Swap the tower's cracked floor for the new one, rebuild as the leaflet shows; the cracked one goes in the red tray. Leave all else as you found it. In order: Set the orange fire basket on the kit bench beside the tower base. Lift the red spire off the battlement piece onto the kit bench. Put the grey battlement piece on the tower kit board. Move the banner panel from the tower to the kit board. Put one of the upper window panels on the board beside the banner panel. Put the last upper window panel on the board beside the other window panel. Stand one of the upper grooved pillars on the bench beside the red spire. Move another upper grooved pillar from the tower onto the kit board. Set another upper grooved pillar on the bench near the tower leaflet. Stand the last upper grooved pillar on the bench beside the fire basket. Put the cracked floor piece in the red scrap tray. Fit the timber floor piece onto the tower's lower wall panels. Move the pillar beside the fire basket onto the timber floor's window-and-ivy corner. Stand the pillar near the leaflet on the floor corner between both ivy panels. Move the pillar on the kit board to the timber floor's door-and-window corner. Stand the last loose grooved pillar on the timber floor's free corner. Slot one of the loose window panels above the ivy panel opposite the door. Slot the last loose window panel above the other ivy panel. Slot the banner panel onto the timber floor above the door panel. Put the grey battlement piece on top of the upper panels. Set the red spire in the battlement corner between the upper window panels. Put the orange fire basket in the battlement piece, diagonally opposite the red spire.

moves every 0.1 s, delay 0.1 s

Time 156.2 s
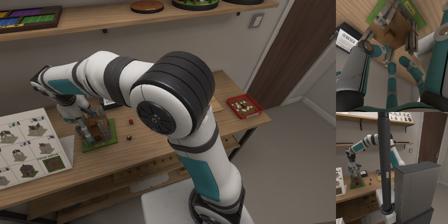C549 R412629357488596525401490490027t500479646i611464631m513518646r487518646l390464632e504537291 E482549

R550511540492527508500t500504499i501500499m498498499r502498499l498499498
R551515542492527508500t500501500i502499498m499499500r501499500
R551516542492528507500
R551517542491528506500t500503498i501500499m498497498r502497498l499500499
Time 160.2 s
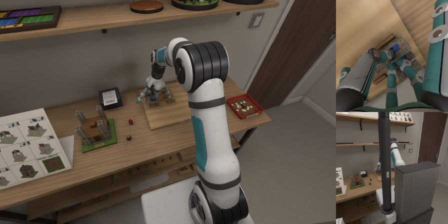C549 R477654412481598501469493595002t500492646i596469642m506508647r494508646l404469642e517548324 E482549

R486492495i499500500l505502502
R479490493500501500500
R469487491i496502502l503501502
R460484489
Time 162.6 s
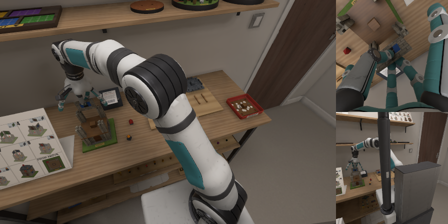C549 R402625373480598504468490594002t500492646i589471645m506508646r494508646l411471645e492548307 E482549

R500503501497500499500
R501504500t500510494m494493495r507493495
R501503499
R502504499
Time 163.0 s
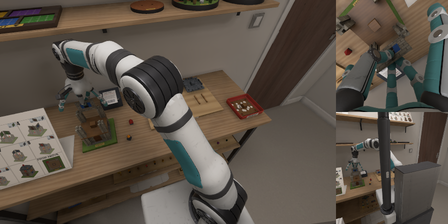C549 R402627374482598501468493595003t500492646i589471645m506508647r494508647l411471645e491549308 E482549

hold
hold
R501499499
hold
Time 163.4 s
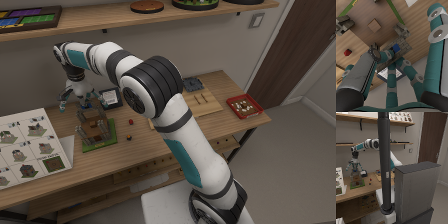C549 R402628374481598501468493595003t500492646i589471645m506508647r494508647l411471645e491549308 E482549

R501500499
R501507499
R501515499501501500500
R501521499
R501522499
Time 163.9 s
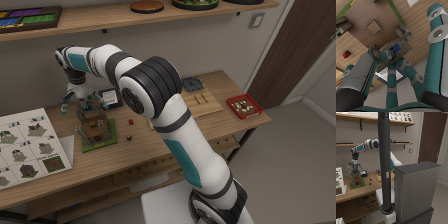C549 R402634374482598502469493595003t500492646i589471645m506508647r494508647l411471645e490550309 E482549

R502521499501500500500
R502517499
R502512499
R501507499
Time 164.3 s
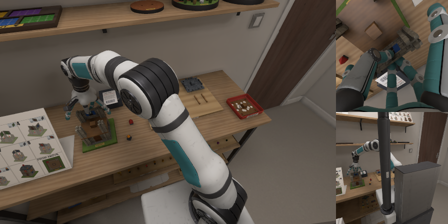C549 R402642373482598503469492595003t500492646i589471645m506508647r494508647l411471645e489551309 E482549

hold
R501500499
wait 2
Rt500506497m496496497r504496497
R502499499t500501500m500499500r500499500
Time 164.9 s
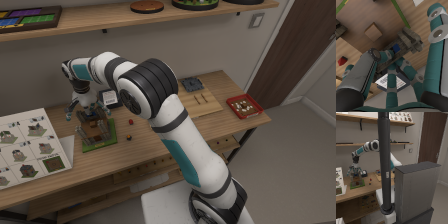C549 R402643373482598503469492595003t500492646i589471645m506508647r494508647l411471645e489552310 E482549

Rt500499500m500501500r500501500
Rm500501500r500501500
R501500500t500499499m500501499r499501499
Rm501501499
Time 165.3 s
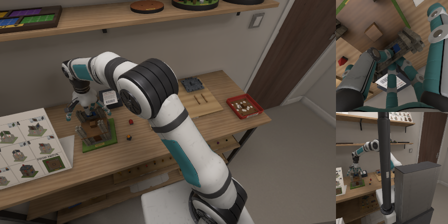C549 R402643373482598503469492595006t500491646i589471645m507510647r493509647l411471645e489551309 E482549

Rt500495500m502503500r498503500
R501497499t500491500i511496494m503504500r497505500l489496493
R501492499t500493500i515495491l483494489
R501487499t500496501i518494488l482494488
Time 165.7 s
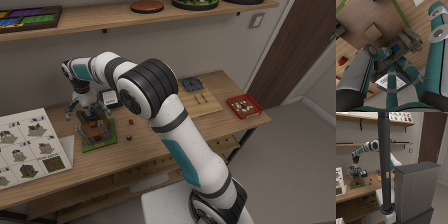C549 R402642373482598503469492595017t500483646i597468641m510513647r490513647l403468641e489551309 E482549

R502486499r499501500l486496490
R502488500i509497492m500501500
R502490500i506498495l495498496
R502491500l497499497
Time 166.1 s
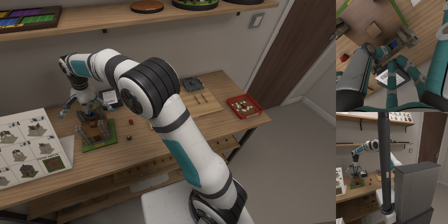C549 R402637373482598503469492595019t500482647i610464631m510514647r490514647l389464631e490550309 E482549

R505490502
R508489504500501499500
R514487508
R520486513501500499500l498499498
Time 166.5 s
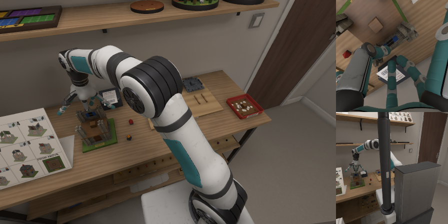C549 R405633376483598503470492595019t500482647i613463629m510514647r490514647l391465633e492549309 E482549

R528486519501500498500l498499498
R534489524501500498500
R536495524501500498500
R535500523501500498500l496499496
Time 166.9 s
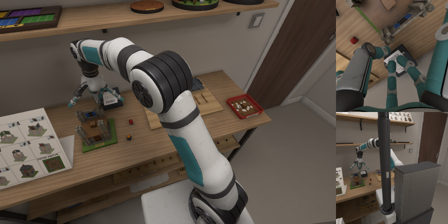C549 R418629385485599504470492595019t500482647i613463629m510514647r490514647l392465633e497547310 E482549

R534504523501500498500
R536508525501500497500l497499498
R542513528501500497500
R547517531501500497500l496499496
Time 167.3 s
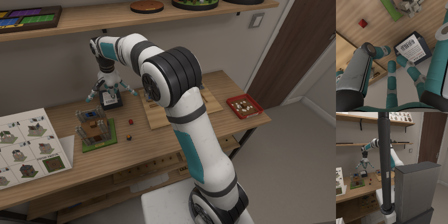C549 R434633396489599505469492595019t500482647i613463629m510514647r490514647l390464632e502547314 E482549

R550520534502500497500
R551522535502500497500
R552524535502500497500
R551524534502500497500
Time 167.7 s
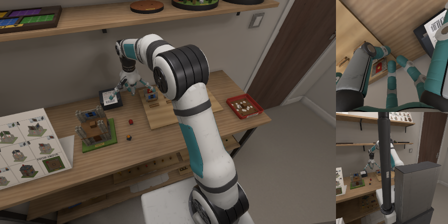C549 R455643411493599507469491595019t500482647i613463629m510514647r490514647l388464629e507550321 E482549

R545521530502500497500
R538519525501501497500
R528516518501501498500
R518513511501500499500
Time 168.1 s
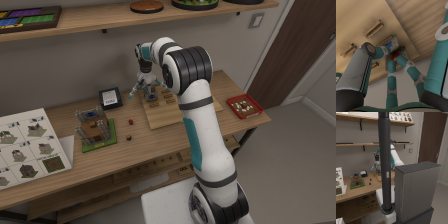C550 R472653423496600508469491595019t500482647i613463629m510514647r490514647l388464629e510554328 E482549

R509507504
hold
hold
hold
hold
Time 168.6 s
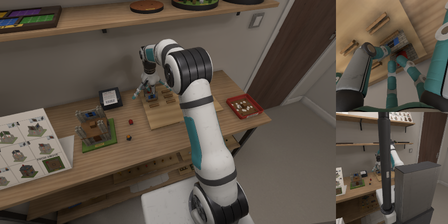C549 R474654424497600509468491594019t500482647i613463629m510514647r490514647l388464629e511555329 E482549

R501508500501500500500
R501516499t500502500m499499500r501499500
R501516499t500506500m497496500r503496500
R501510499
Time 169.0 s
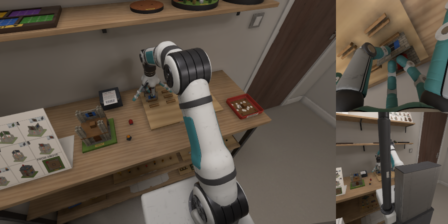C550 R474660424497600509468490594014t500486647i613463629m509512647r491512647l387464629e510556331 E482549

R501504499t500506500m497496500r503496500
R501500499t500506500m497495500r503496500
Rt500506500m497495500r503496500
Rt500506500m496495500r504495500
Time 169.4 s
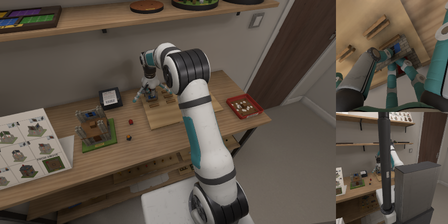C549 R474660424497599510468490594005t500491648i613463629m507509648r493509648l387464629e510556331 E482549

Rt500503498m498497498r502498498
Rt500507495i499501501m495494495r504495495l502501502
Rt500511492i495502504m493491492r506492493l505502505
Rt500512492i493502506r507492494l506502505
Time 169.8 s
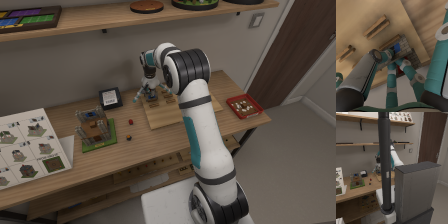C550 R474661424497600509468490594003t500492647i611464631m506508647r493508647l389464631e510556331 E482549

R501498499i494502505l506502505
R501493499i494502505l506502505
R501487499i494502505l506502505
R501486500i494502504l506502504
